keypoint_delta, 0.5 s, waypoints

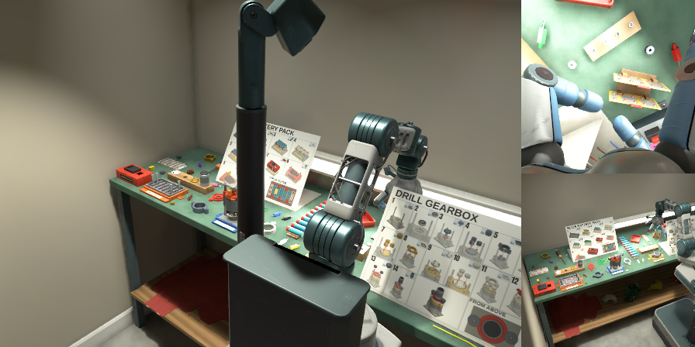R 453 690 1170, 0 100 1, 89 0 -45, 25, tips 0 -22 128, 124 0 138, 0 22 128, -124 0 138. Base. Camera 791, 1 41 91, 100 -1 0

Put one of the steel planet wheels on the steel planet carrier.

R500500500445500528555500472t500461530i482500513m500542531r518500513 B500500500
